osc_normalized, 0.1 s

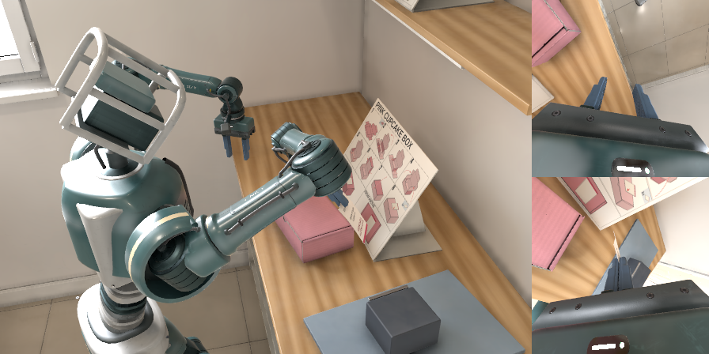R 495 -137 211, 42 -45 -79, 55 -56 62, 0. L 433 290 163, 1 0 -100, -58 82 -1, 47. Base. Camera -154 -966 984, 40 74 -55, 86 -51 -7

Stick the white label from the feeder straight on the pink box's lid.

[0.016, 0.181, -0.017, -0.008, 0.005, 0.202, 1.00, 0.000, 0.000, 0.000, 0.000, 0.000, 0.000, 0.15, 0.000, 0.000, 0.000]
